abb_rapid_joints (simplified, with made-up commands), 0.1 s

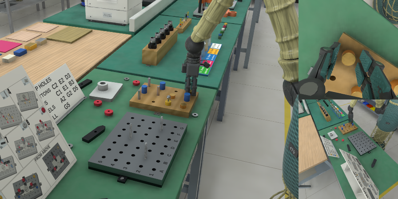R joints 159 11 -45 129 14 -30 -48, 424 -567 51, 0 1 -100, 18 98 1, 45. Torso joints 583. Base. Camera 842 889 815, -13 -87 -48, -99 13 3
MoveAbsJ [159.4,11.0,-44.7,128.7,14.4,-30.2,-47.8], v10, fine, tool0;
g_MoveTo 44.6;
Set_torso [583.0];
Set_base [0.0,0.0,0.0];

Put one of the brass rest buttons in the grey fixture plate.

MoveAbsJ [159.4,11.0,-44.7,128.7,14.4,-30.3,-47.8], v10, fine, tool0;
g_MoveTo 18.5;
